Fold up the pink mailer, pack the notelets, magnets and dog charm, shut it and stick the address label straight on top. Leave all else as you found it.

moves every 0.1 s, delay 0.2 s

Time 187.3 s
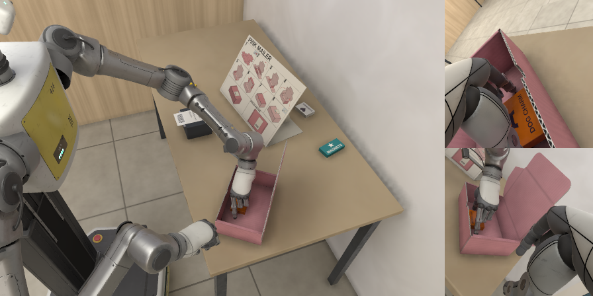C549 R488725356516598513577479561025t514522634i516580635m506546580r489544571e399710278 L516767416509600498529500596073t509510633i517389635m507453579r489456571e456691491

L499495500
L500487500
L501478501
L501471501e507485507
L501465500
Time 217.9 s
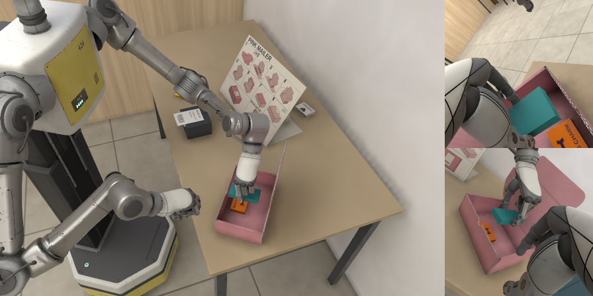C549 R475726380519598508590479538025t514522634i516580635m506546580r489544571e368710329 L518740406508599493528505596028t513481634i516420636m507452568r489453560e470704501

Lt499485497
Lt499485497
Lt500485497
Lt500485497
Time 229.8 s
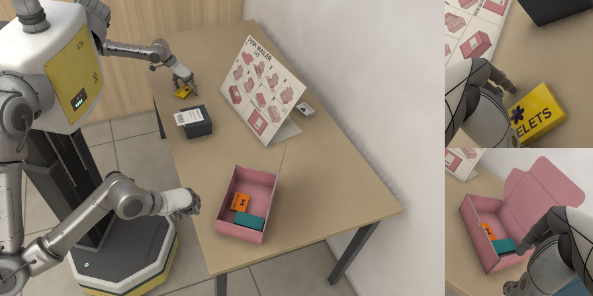C549 R475725381519598508590479538025t514522634i516580635m506546580r489544571e369710329 L456768575507599512411501545064t510501634i517389634m506453580r489456571e347699570

Lt500499500
hold
L499495500
L498490501
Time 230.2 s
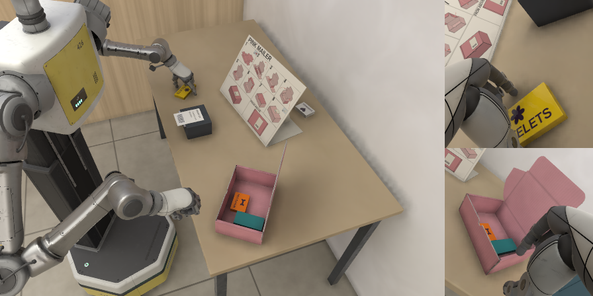C549 R475725381519598508590479538025t514522634i516580635m506546580r489544571e369710329 L456768575507599512411501545062t510503634i517396636m506453580r489456571e347699570

L498486501
L499482500
L495477502500500501500
L490473505
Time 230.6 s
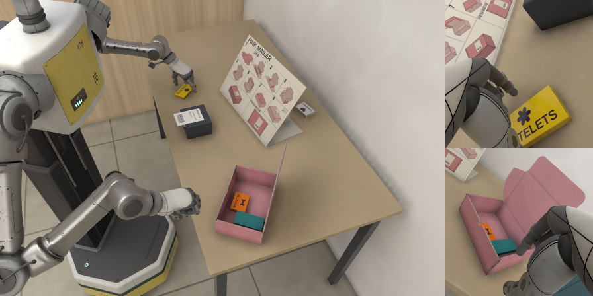C549 R475725381519598508590479538025t514522634i516580635m506546580r489544571e369710329 L455763576507599512411501545062t510502634i517396636m506453580r489456571e346698571

L486473507500500500500
L484474508
L487482506e489485502
L494493503
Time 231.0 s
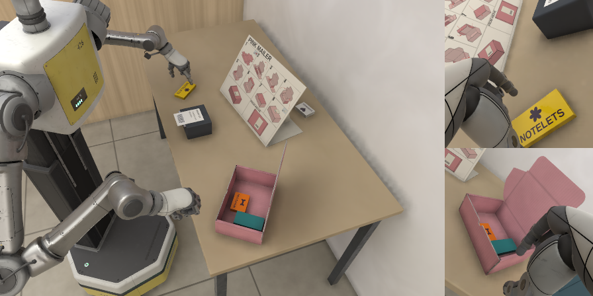C549 R475725381519598508590479538025t514522634i516580635m506546580r489544571e369710329 L451752578506599512411500545062t510502634i517396636m506453580r489456571e342690575

hold
hold
L505509497
L509518494t501497500i500504500
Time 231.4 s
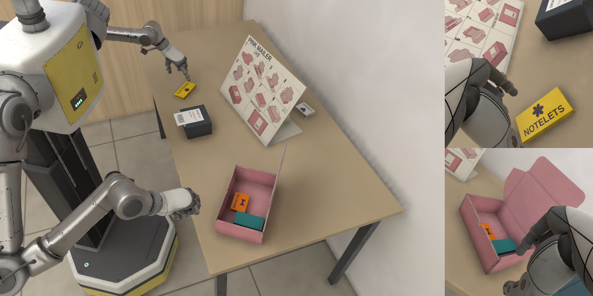C549 R475725381519598508590479538025t514522634i516580635m506546580r489544571e369710329 L449749579506599512411500545062t510502634i517396636m506453580r489456571e339686575

L512524492500501500500t501496500
L512527492t501496500i500504500
L508526495t501496500i500504500
L502522498t501496500i500504500
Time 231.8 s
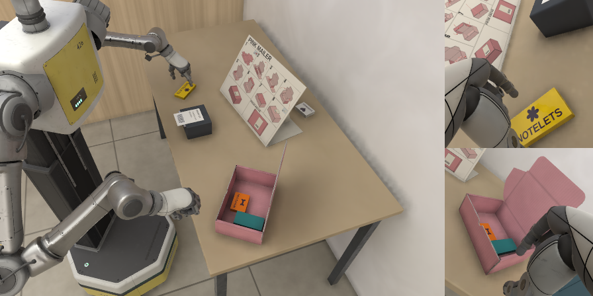C549 R475725381519598508590479538025t514522634i516580635m506546580r489544571e369710329 L453758577506599512411500546056t511499634i517399636m506453580r489456571e343692574

L499517499t501496500i500504500
L499513499t501496500i500504500
L499507500t501496500i500504500
Lt501496500i500504500
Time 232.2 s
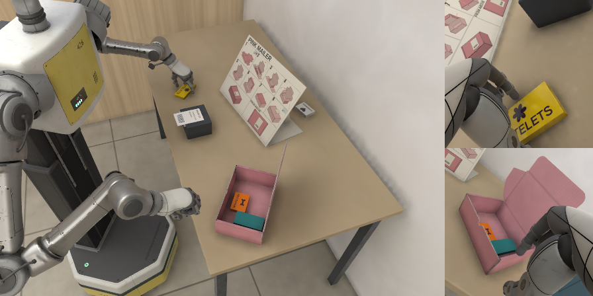C549 R475725381519598508590479538025t514522634i516580635m506546580r489544571e369710329 L454767576506599512411500546049t511494634i517404636m506453580r489456571e346697572

Lt501496500i500505500
Lt501496500
Lt501496500i500505500
Li500505500
Lt501497500i500505500
Li500505500
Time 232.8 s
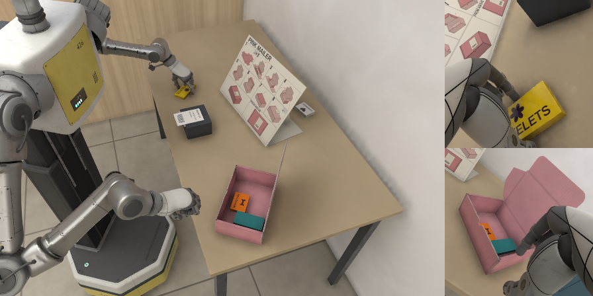C549 R475725381519598508590479538025t514522634i516580635m506546580r489544571e369710329 L455768576507599512411501546041t512487634i516407635m506453580r489456571e347698571

Li500506500
Lt500498500
Li500505500
Li500505500
Li500505500
Li501505500
Lt500498500i501505500
Li501505500
Li501505500
Lt500498500
hold
Lt500497500i500505500
hold
L499500500500500500500t500502500i501501500
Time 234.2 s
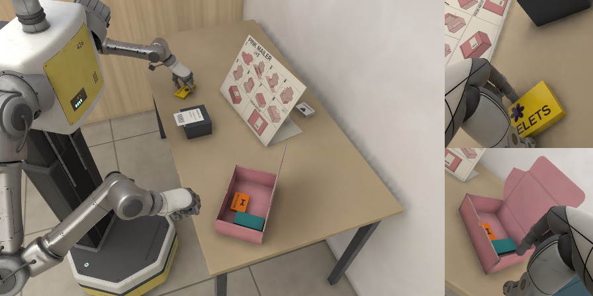C549 R475725381519598508590479538025t514522634i516580635m506546580r489544571e369710329 L455768576507599512411501546034t513483634i515414635m506453580r489456571e347698571

Lt500497500i501505500m501500499r500500499
Lt500497500i501504500m501500497r500500497
Lt500496500m500500496
L499499500i500504500r500500497
Lm500500497r500499497
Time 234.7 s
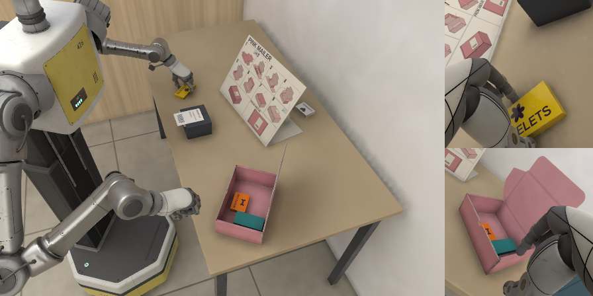C549 R475725381519598508590479538025t514522634i516580635m506546580r489544571e369710329 L455768576507599512411501546033t513483634i516415635m507453577r489456569e346698571

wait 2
Lt500496500m500500499
Lt500498500i500502500
Lt500501500i500499500m500500501
Lm500500501
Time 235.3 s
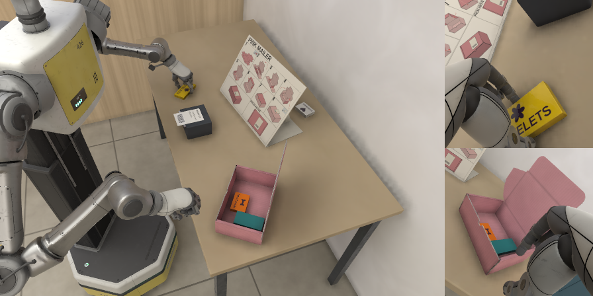C549 R475725381519598508590479538025t514522634i516580635m506546580r489544571e369710329 L455768576507599512411501546034t513484634i516414636m507453575r489455566e346698571

Lt500501500i500499500
Lt500501500i500499500
Lt500502500i500498500
Lt499505500i500494500r500500501
Lt498509500i500492500m500500503r500501503
Lt498511500i500490500m500500504r500501504
Lt498511500i500490500m500500504r500501504
Lt499509500i501491500
hold
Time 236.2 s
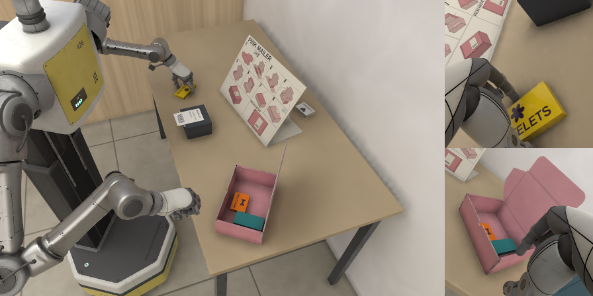C549 R475725381519598508590479538025t514522634i516580635m506546580r489544571e369710329 L455768576507599512411501546048t511493634i516405636m507453578r489456569e346698571

Lm500500501
hold
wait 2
L499497500
L499492500
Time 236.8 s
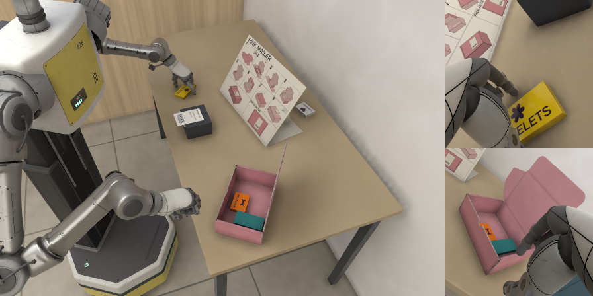C549 R475725381519598508590479538025t514522634i516580635m506546580r489544571e369710329 L455768576507599512411501546062t510502634i517396636m507453580r489457571e346698571

L498486500
L498482500
L496477502
L492473504
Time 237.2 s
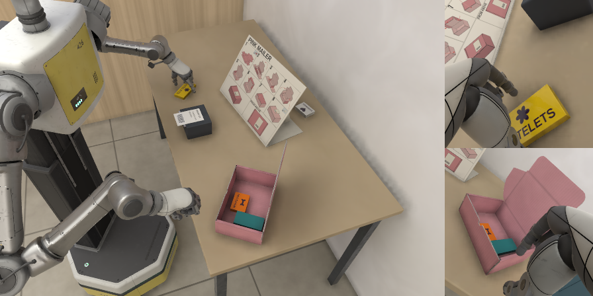C549 R475725381519598508590479538025t514522634i516580635m506546580r489544571e369710329 L454764576507599512411501546062t510502634i517396636m507453580r489457571e346696572

L486473507
L484474509
L487482507
L494492503e496494501
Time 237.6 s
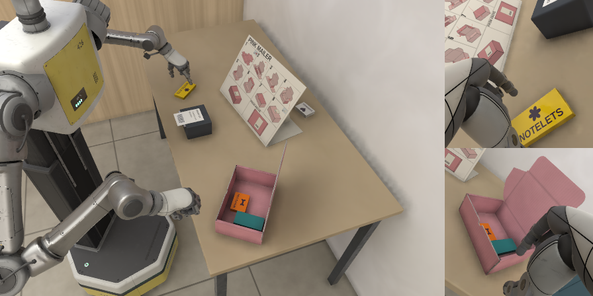C549 R475725381519598508590479538025t514522634i516580635m506546580r489544571e369710329 L450751579507599512411501546062t510502634i517396636m507453580r489457571e340686576

Le500501499
L500500500500500501500
hold
Lt500502500
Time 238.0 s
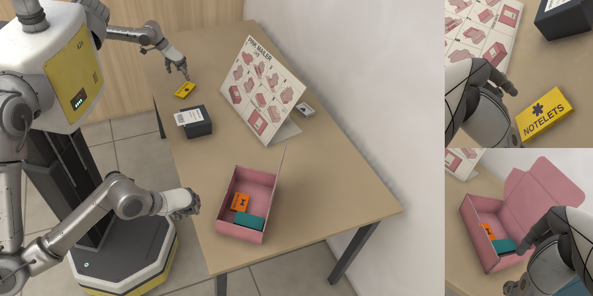C549 R475725381519598508590479538025t514522634i516580635m506546580r489544571e369710329 L448749580507599512411501546062t510502634i517396636m507453580r489457571e339684576

L502505497t500499500i499503500
L507513495t501498500i500504500
L512521493i500504500
L514526491500501500500t500498500i500503500
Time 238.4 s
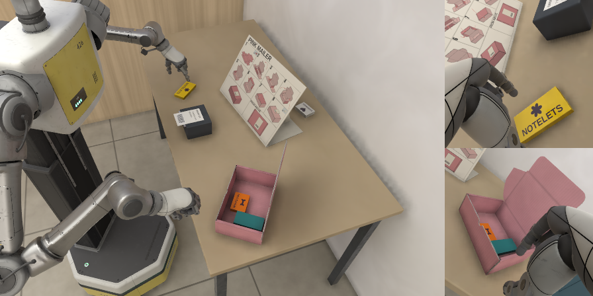C549 R475725381519598508590479538025t514522634i516580635m506546580r489544571e369710329 L449751579506599512411500546061t510502634i516398636m507453580r489457571e339685576

L511526493t500498500i500504500
L505524497
L500520499t500498500i500504500
L499515500i500504500e502510492
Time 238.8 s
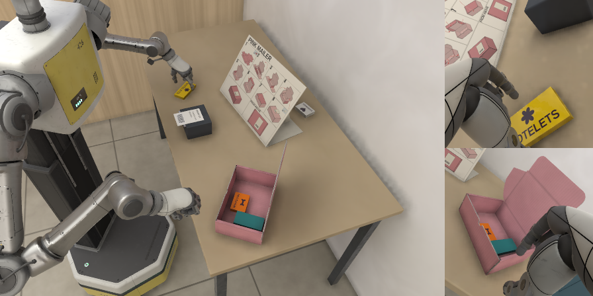C549 R475725381519598508590479538025t514522634i516580635m506546580r489544571e369710329 L454762576506599512411500547055t510499634i516403636m507453580r489457571e345693574

L499509500t500498500i500504500e501508493
Li500504500e500503497
Li500504500
Lt500498499
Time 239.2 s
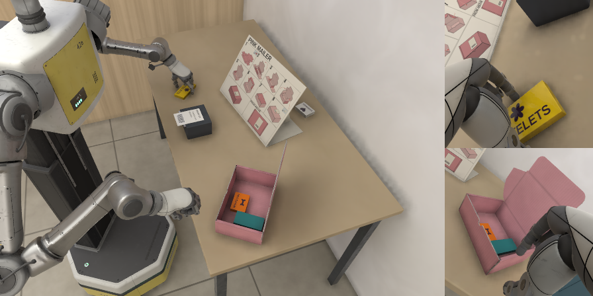C549 R475725381519598508590479538025t514522634i516580635m506546580r489544571e369709329 L455768576507599512412500547051t511497634i516407636m507453580r489457571e347697572

Li500505500
Lt500498500
Lt501495500
Li501505500
hold
Lt501496500i501505500
Li501505500
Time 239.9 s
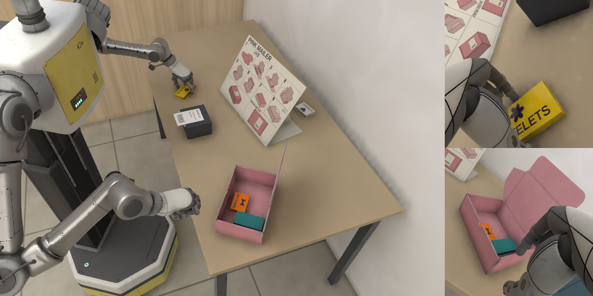C549 R475725381519598508590479538025t514522634i516580635m506546580r489544571e369710329 L455768576507599512412501547043t512490634i516409635m507453580r489457571e347697572

Lt500497500
Lt500497500i500505500
Li500505500
Lt500498500i500505500
Lt500498500i500505500
Li501505500
Li501505500
Lt500498500i501505500
hold
Lt501498500i501505500
hold
Lt499500500i501502500
Lt500495500i501508500m500500498r500500499
L499500500500500500500t501489499i502513499m500500496r500500497
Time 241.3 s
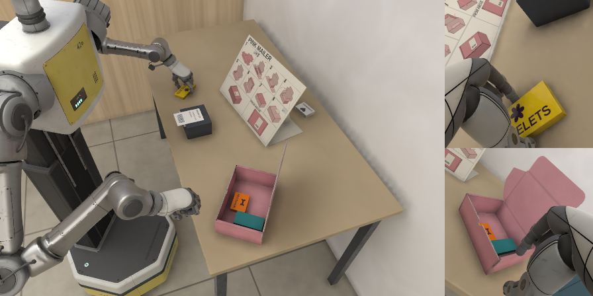C549 R475725381519598508590479538025t514522634i516580635m506546580r489544571e369710329 L455768576507599512411501547034t513484634i516414635m507453580r489457571e347698572

Lt501487498i502516498
Lt501486498i502516498m500500497r500500497
Lt501486498m500500497r500500497
L499499500500500500500t501486498m500500497r500500497
Lt501486498m500500497r500500497
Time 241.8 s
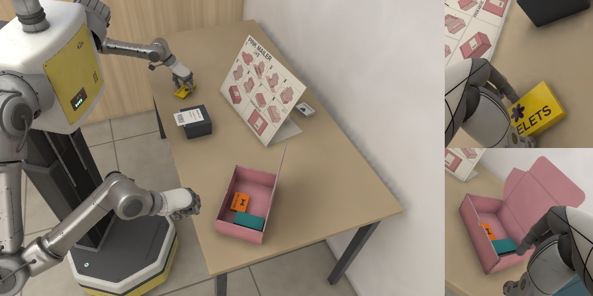C549 R475725381519598508590479538025t514522634i516580635m506546580r489544571e369710329 L455768576507599512411501547031t513482634i516416635m507453576r489457567e347698571

Lt501486498m500500497r500499497
Lt501486498m500500497r500499497
Lt501490499i501510499r500500499
Lt500497500i500503500m500500501r500501501
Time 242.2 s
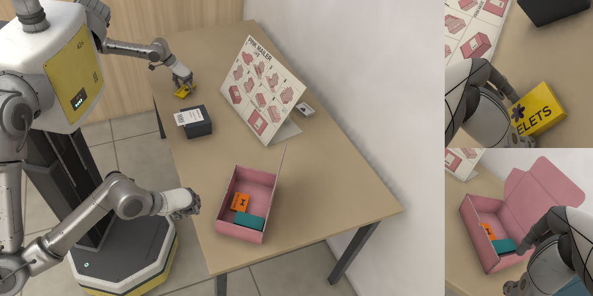C549 R475725381519598508590479538025t514522634i516580635m506546580r489544571e369710329 L455768576507599512411501547031t513482634i517417636m507452572r489456563e346698571

Lt500501500i500499500m500500502r500501502
hold
Li500499500
Lt500501500
Lt499503500i500497500
Lt499507500i500493500m500500503r500500503
Lt499509500i500490500m500500505r500500505
Lt499510500i500490500m500500506r500500505
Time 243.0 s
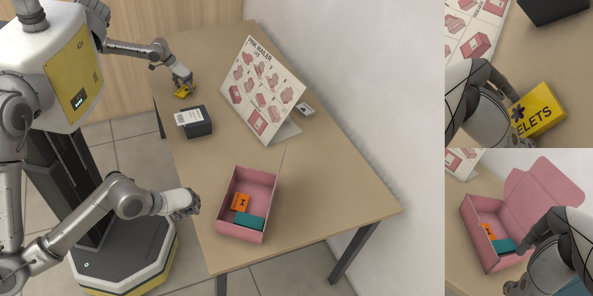C549 R475725381519598508590479538025t514522634i516580635m506546580r489544571e369710329 L455768576507599512411501547037t513486634i517413636m507453573r489457564e347697572

Lt499510500i500490500r500500504
Lt499509500i500491500m500500503
hold
hold
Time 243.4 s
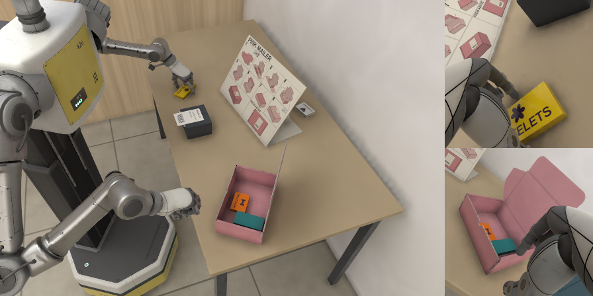C549 R475725381519598508590479538025t514522634i516580635m506546580r489544571e369710329 L455768576507599512411501547058t510500634i516397636m507453579r489457571e347697572

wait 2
L499499500
L499495500
L498489501501500501500
L498484501
L498479500500500500500
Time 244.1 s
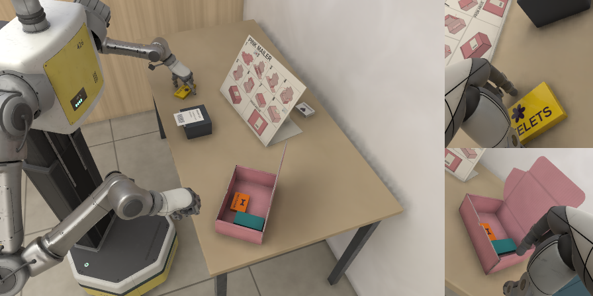C549 R475725381519598508590479538025t514522634i516580635m506546580r489544571e369710329 L455767576507599512411501547062t510502634i516395636m507453580r489457571e346697572

L493475502
L489472506
L485473508
L484477509
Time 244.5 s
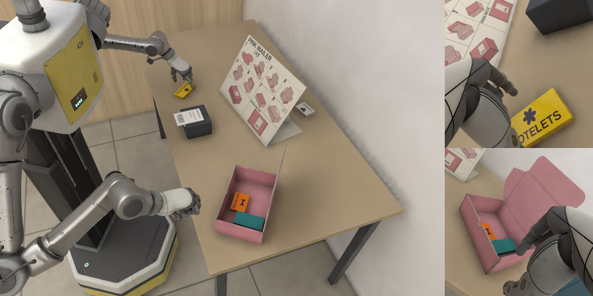C549 R475725381519598508590479538025t514522634i516580635m506546580r489544571e369710329 L453758577506599513411500546062t510502634i516395636m507453580r489457571e344692574

L490487505e491489501
hold
L500500500
hold
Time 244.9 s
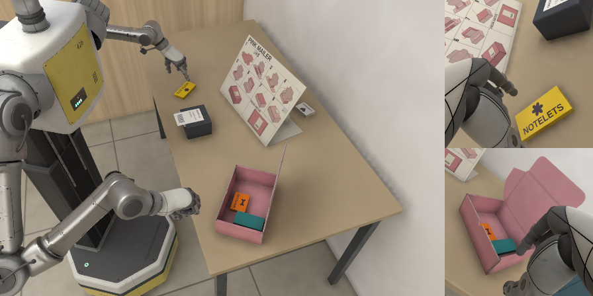C549 R475725381519598508590479538025t514522634i516580635m506546580r489544571e369710329 L448749580507599512411500546062t510502634i516395636m507453580r489457571e339684577

hold
L500501499t500502500i500499500
L504508497t500498500i500502500
L509516494499501499500t501495500i500505500
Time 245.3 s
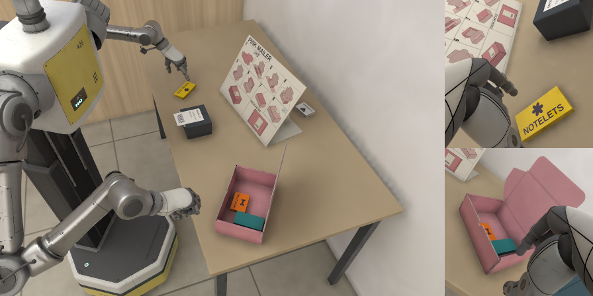C549 R475725381519598508590479538025t514522634i516580635m506546580r489544571e369710329 L448749580506599512411500546062t510502634i516395636m507453580r489457571e339684577

L513522492499501498500t502492500i500508500
L514526492500501498500t500491501i500509501m500500499
L508525494500501499500t500502500i500498500m500501500
L502522497t500501499i500499499
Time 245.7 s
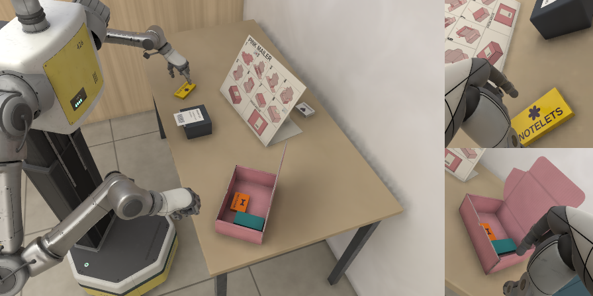C549 R475725381519598508590479538025t514522634i516580635m506546580r489544571e369710329 L452756578508599511412502547055t511498634i516400636m507453580r489457571e342689575

L499517499t499498500i500502500
L499513500t501477499i501523499m500500497r500499498
L500507500t500500499i500500499m500499500r500500501
Lt500496499i500503499r500500501
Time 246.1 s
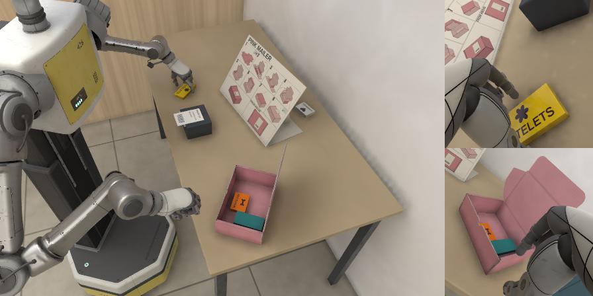C549 R475725381519598508590479538025t514522634i516580635m506546580r489544571e369710329 L454766576509599511412502548051t511496634i516403636m507454580r489457571e346695573

Lt498509499i499490499
Lt499508500i500495500
Lt500502500i500502500
Lt501495500i500506500
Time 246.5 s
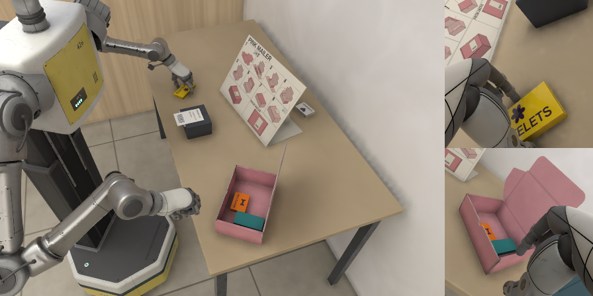C549 R475725381519598508590479538025t514522634i516580635m506546580r489544571e369710329 L454768576509599511412502548042t512489634i516409635m507453580r489457571e346696573

L499498500t501495500
Lt501496500i500505500
Lt501496500i500505500
Li500505500
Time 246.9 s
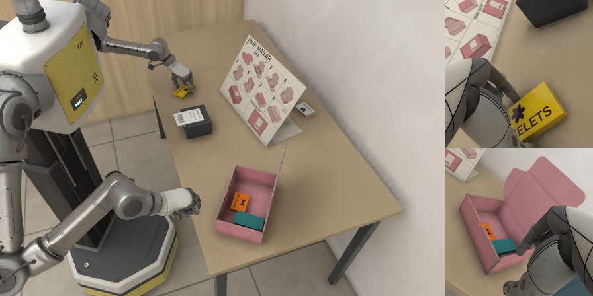C549 R475725381519598508590479538025t514522634i516580635m506546580r489544571e369710329 L454768576509599511412502548042t512490634i516411635m507453580r489457571e346696573

Lt501497500i500505500
Lt500497500i500505500
Lt500502500i500500501
Lt500496500i501504500m500500499r500500499
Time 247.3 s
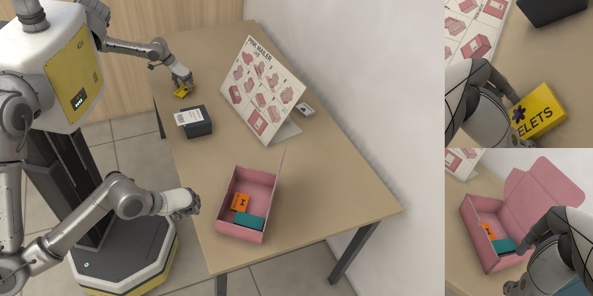C549 R475725381519598508590479538025t514522634i516580635m506546580r489544571e369710329 L454767576509599511412502548035t513486634i516418635m507453580r489457571e346696573

Lt500490499i501510498m500500496r500500497
Lt501484499i501516497
Lt501485498m500500497r500500497
Lt501485498m500500497r500500497
L499493499t501485498m500500497r500500497
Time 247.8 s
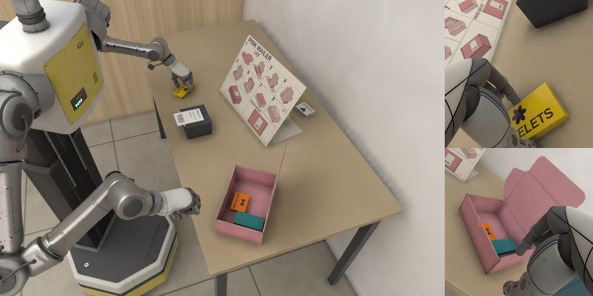C549 R475725381519598508590479538025t514522634i516580635m506546580r489544571e369710329 L454767576509599511412502548033t513485634i516420635m507453576r489457569e346696573

L499486499t501486498i502515497m500500497r500500497e497497500
L500480500t501486498m500500497r500499497
L501475498500501500500t501486498m500500497r500499497
L507471494500505500500t500485499m500500497r500499497
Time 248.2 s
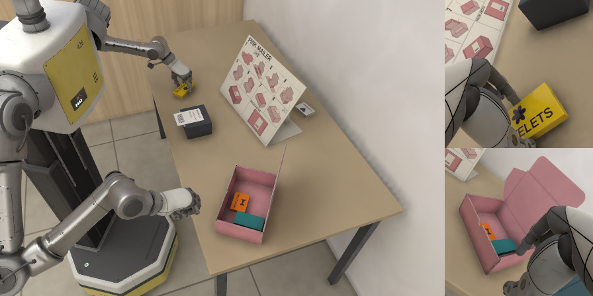C549 R475725381519598508590479538025t514522634i516580635m506546580r489544571e369709329 L454765576509599511412502548032t513485634i516419635m507452573r489457565e345695573

L516469489500509500500t500485499m500500497r500499498
L522469486500512501500t500485499m500499498
L524468484501513501500t500485498i501514498m500499498r500499499e530485528
L525470481501514501500t500485498r500499499e533488525
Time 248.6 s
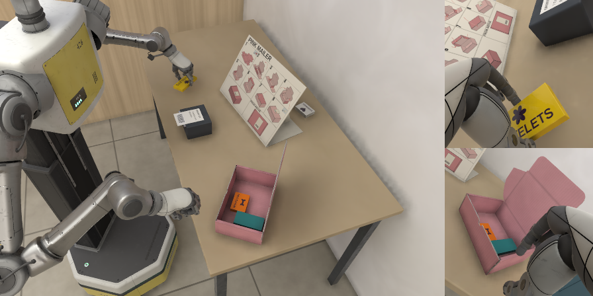C549 R475725381519598508590479538025t514522634i516580635m506546580r489544571e369709329 L458753574510599511416502554033t513485634i517420635m507452569r489455562e348690579

L525473476500515501500t500485498
L525481467499516501500t500485498
L525489459499516501500t500485498
L526494454499517501500t500485498
